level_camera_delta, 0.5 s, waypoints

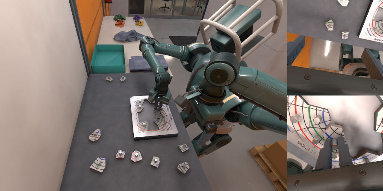R 118 604 555, 0 100 0, -90 0 43, 13. L 183 369 273, 0 100 0, -13 0 99, 110. Base. Camera 693, 4 68 74, 100 -6 0

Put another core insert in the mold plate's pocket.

R500515501500500500487 L500500500 B499500500
